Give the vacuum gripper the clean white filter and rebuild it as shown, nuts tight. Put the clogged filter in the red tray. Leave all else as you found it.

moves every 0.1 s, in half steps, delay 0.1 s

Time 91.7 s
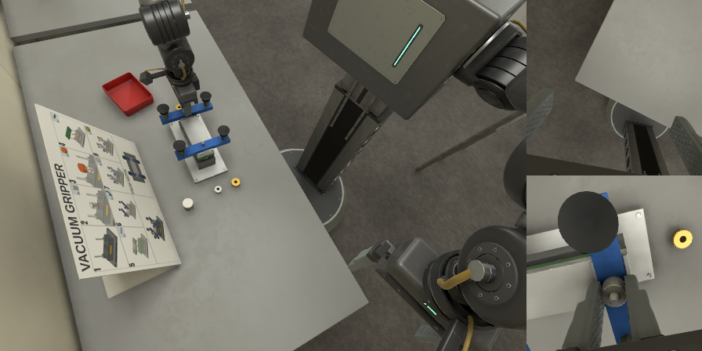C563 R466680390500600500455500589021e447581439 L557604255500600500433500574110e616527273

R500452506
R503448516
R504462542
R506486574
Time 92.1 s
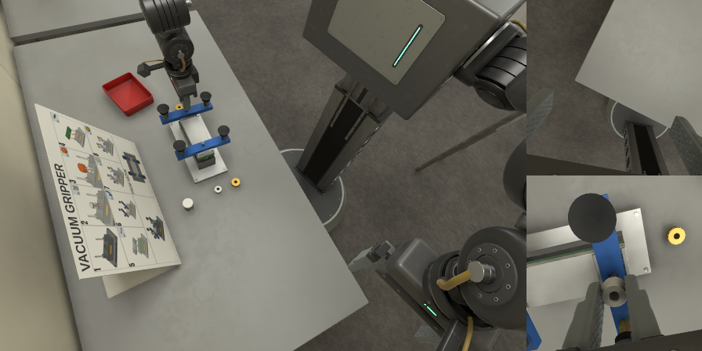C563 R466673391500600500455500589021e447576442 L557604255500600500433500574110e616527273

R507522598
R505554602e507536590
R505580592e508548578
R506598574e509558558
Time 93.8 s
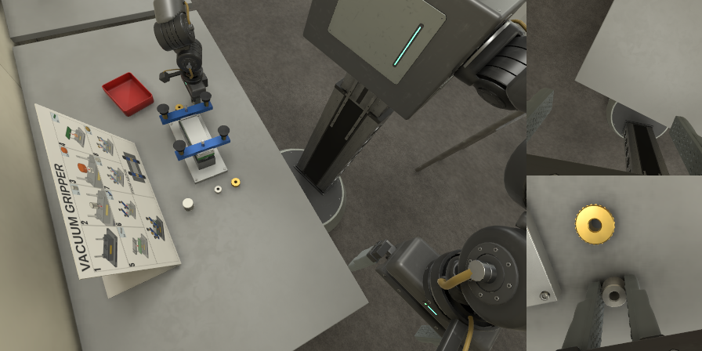C563 R468709420500600500455500589022e450599463 L557604255500600500433500574110e616526273

hold
hold
hold
R500488500
R500466500
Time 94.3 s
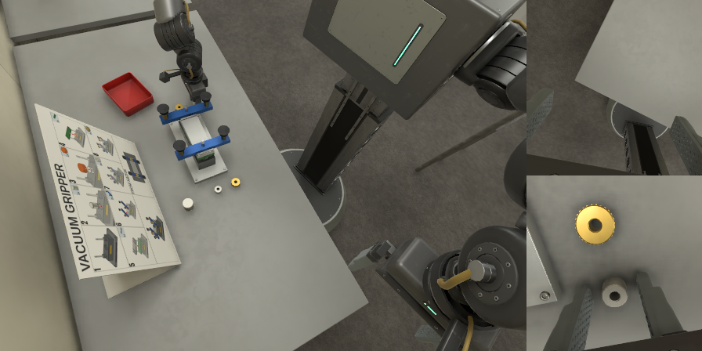C563 R468709419500600500455500589042e450599463 L557604255500600500433500574110e616526273

R500436496
R500408492
R499390478
R496386466
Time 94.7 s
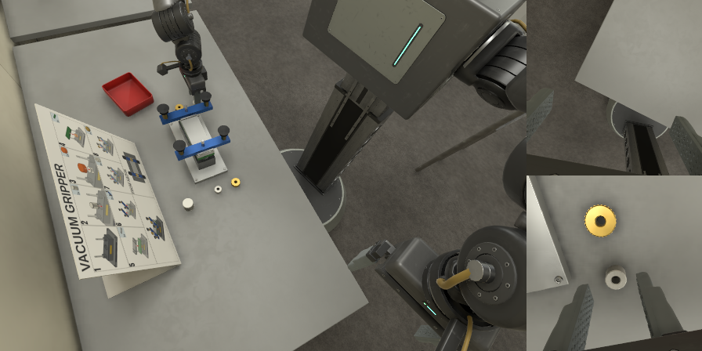C563 R468696418500600500455500589042e449590466 L557604255500600500433500574110e616526273

R495392448
R494400430
R495414414
R501428402
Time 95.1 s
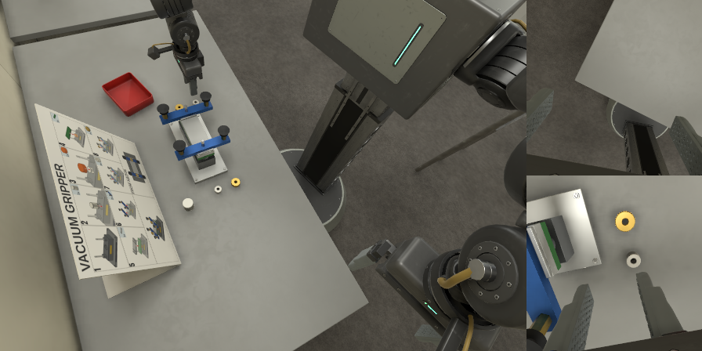C563 R467678410500600500455500589042e448582461 L557604255500600500433500574110e616526273

R508446391e496456390
R518462387e502464382
R526478384
R534492384
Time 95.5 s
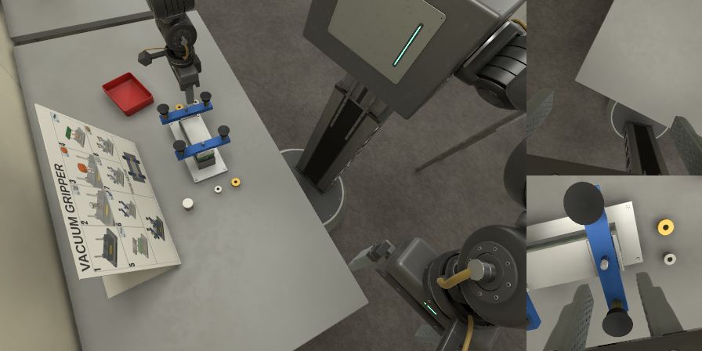C563 R468666390500600500455500589042e447573441 L557604255500600500433500574110e616526273

R542510390
R549526397
R546542415
R537552438
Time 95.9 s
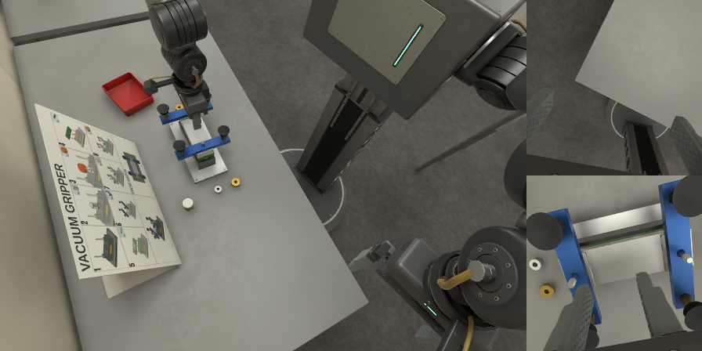C563 R475667369500600501455499589042e450574418 L557604255500600500433500574110e616526273

R520556467e516536455
R509552487
R502542498
R500534502
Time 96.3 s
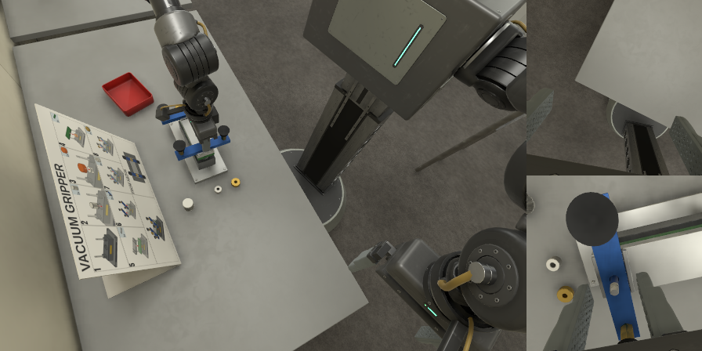C563 R481678360500600501455499589042e454583407 L557604255500600500433500574110e616527273

R500524500
hold
hold
hold
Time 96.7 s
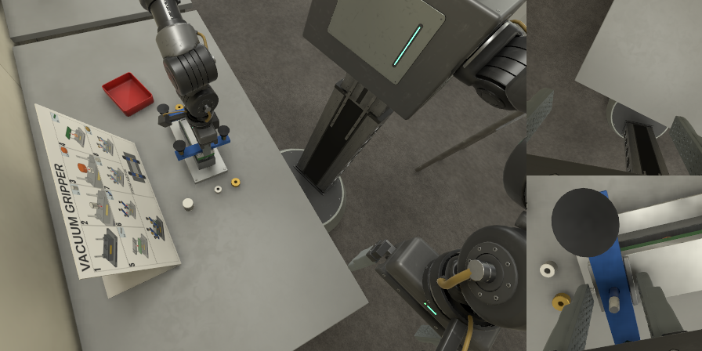C563 R481683360500600500455500589042e454585407 L557604255500600500433500574110e616527273

hold
R498500502500500500473
hold
R500500500
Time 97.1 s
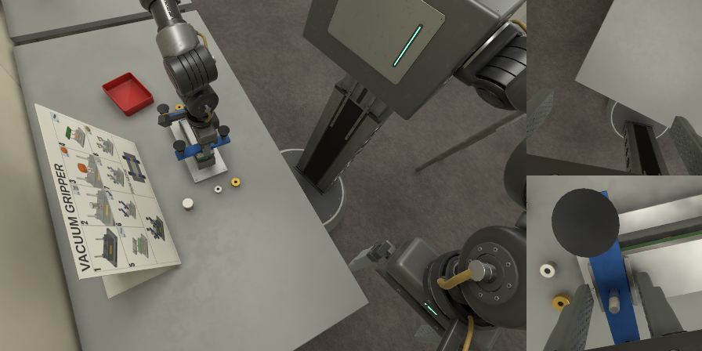C563 R480683360500600500455500589038e454585407 L557604255500600500433500574110e616527273

hold
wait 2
R500496500
R500480500
R500462500
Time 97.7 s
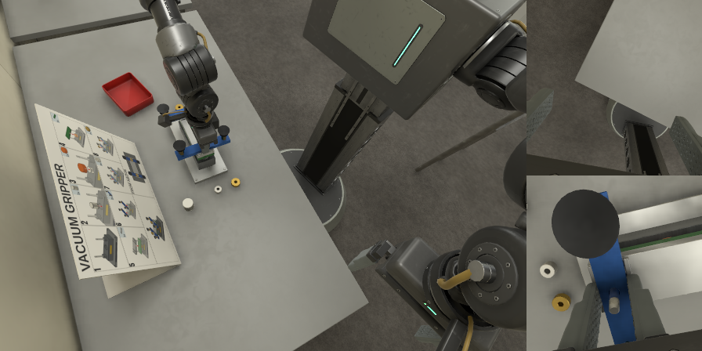C563 R480683360500600500455500589025e454585407 L557604255500600500433500574110e616527273

R500444500
R502438498
R505446484
R510464465
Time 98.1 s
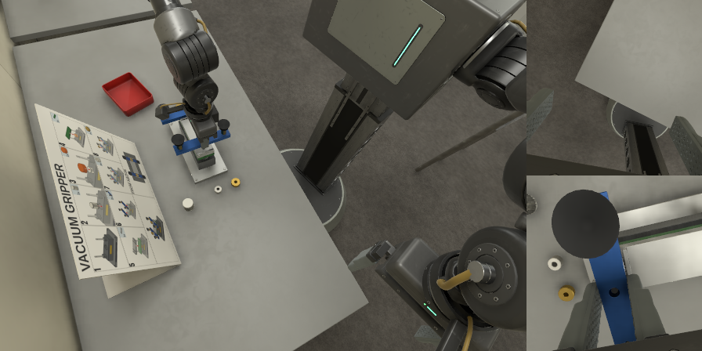C563 R480672360500600500455500589025e454577408 L557604255500600500433500574110e616527273

R517492437
R523514413
R527536400e547524411
R529548398e555532409
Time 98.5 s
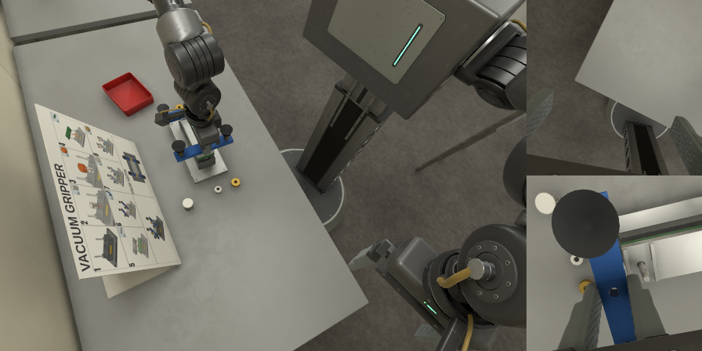C563 R484671347500600501455500589025e461579395 L557604255500600500433500574110e616526273

R527558402
R527568408
R522578419
R518586427
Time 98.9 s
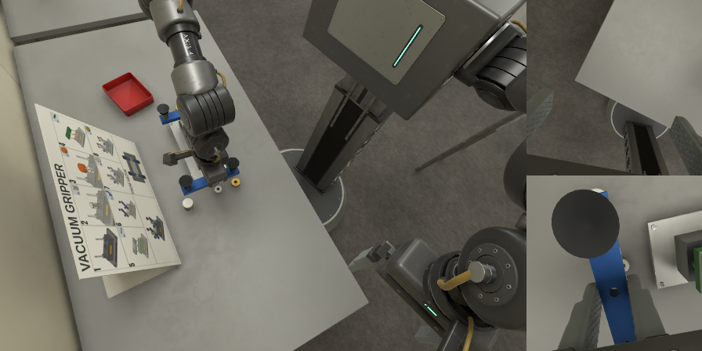C563 R489683329500600501455499589025e473588379 L557604255500600500433500574110e616527273

R515592441
R512590455
R507578476
R503560488
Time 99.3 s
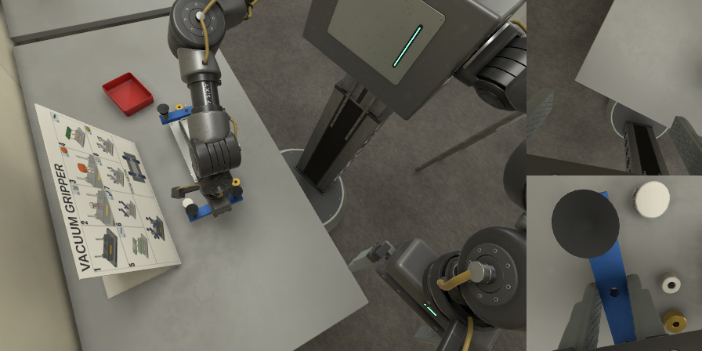C563 R492698319500600501455499589025e483599371 L557604255500600500433500574110e616527273

R500540496
R500526500
R500514502
hold
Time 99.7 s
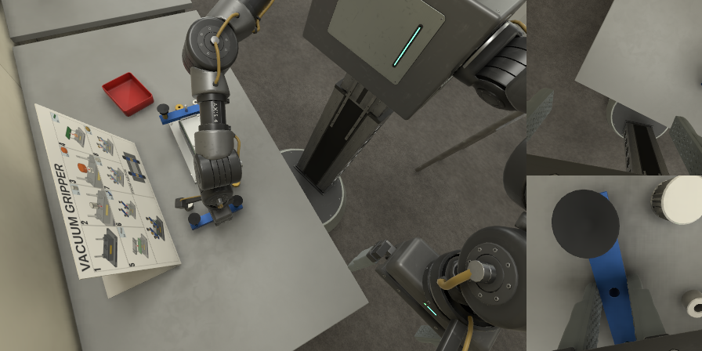C563 R492707317500600500455500589025e488606369 L557604255500600500433500574110e616527273

hold
R498500500500500500517
hold
hold
hold
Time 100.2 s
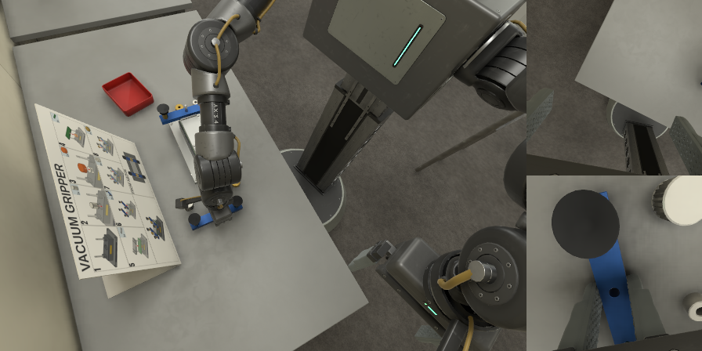C563 R492708318500600500455500589038e488606369 L557604255500600500433500574110e616527273

R500496500
R500476502
R498450504
R485420519
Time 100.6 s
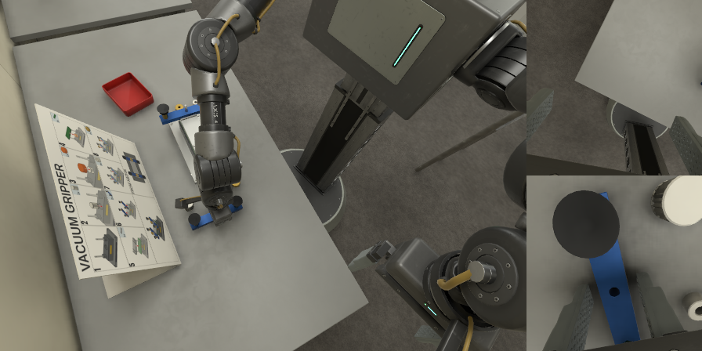C563 R492707318500600500455500589042e487605370 L557604255500600500433500574110e616527273

R472406540e434422540
R457406562
R450416579
R445428591
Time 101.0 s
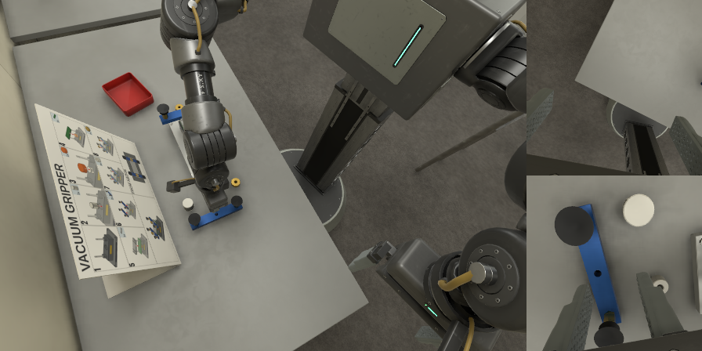C563 R486689326500600500455500589042e472589380 L557604255500600500433500574110e616526273

R443436599
R449448605
R452454609
R456462614
